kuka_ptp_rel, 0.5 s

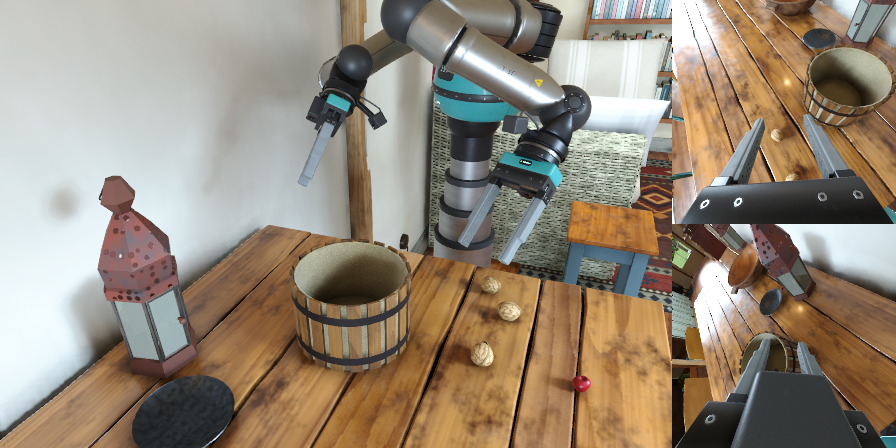R joints 67 -4 -71 88 32 -72 96, 477 230 230, 58 48 -66, -1 -81 -59, 40. L joints 104 9 114 133 135 89 -132, 286 478 180, 66 25 -71, 34 -94 -2, 57. Torso joints 235. Camera 656 967 543, -26 -84 -48, -95 32 -6

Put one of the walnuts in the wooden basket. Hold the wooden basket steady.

R: PTP_REL {A1 2.78, A2 -2.64, A3 -9.14, A4 -6.02, A5 -3.02, A6 8.79, A7 -12.04}
L: PTP_REL {A1 -6.10, A2 4.17, A3 7.36, A4 -5.27, A5 6.54, A6 -2.40, A7 -0.91}
